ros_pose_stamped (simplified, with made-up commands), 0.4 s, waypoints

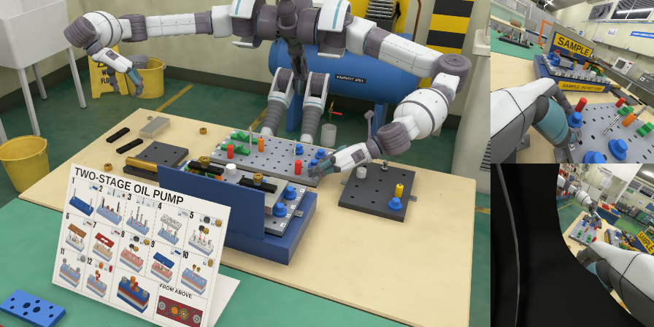R 670 -461 155, -15 0 -99, 4 100 0, 74, tips 22 11 154, 34 105 155, 9 105 155. L 767 287 40, -17 -80 -58, -97 23 -4, 18, tips 23 -31 153, 23 -83 155, 9 -56 79. Base. Camera 2013 506 877, -78 -29 -55, -35 94 -1
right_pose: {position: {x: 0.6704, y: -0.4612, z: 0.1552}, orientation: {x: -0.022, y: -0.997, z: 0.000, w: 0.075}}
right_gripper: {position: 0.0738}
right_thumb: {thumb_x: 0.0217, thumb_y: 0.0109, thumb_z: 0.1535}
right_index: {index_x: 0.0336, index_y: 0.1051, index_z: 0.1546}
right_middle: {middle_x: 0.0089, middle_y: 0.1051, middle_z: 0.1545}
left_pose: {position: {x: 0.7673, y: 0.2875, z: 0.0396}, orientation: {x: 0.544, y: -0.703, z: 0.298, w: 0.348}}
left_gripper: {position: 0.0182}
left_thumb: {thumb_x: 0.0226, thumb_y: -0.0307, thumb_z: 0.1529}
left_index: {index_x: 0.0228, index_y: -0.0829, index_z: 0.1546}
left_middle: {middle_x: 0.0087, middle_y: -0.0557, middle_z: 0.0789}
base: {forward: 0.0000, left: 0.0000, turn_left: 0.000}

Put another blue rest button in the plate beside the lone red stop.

right_pose: {position: {x: 0.6707, y: -0.4615, z: 0.1551}, orientation: {x: -0.022, y: -0.997, z: 0.000, w: 0.075}}
right_gripper: {position: 0.0740}
right_thumb: {thumb_x: 0.0216, thumb_y: 0.0104, thumb_z: 0.1535}
right_index: {index_x: 0.0336, index_y: 0.1056, index_z: 0.1546}
right_middle: {middle_x: 0.0088, middle_y: 0.1053, middle_z: 0.1545}
left_pose: {position: {x: 0.7671, y: 0.2868, z: 0.0382}, orientation: {x: 0.544, y: -0.703, z: 0.299, w: 0.347}}
left_gripper: {position: 0.0197}
left_thumb: {thumb_x: 0.0224, thumb_y: -0.0289, thumb_z: 0.1529}
left_index: {index_x: 0.0228, index_y: -0.0842, index_z: 0.1547}
left_middle: {middle_x: 0.0087, middle_y: -0.0549, middle_z: 0.0796}
base: {forward: 0.0000, left: 0.0001, turn_left: 0.000}
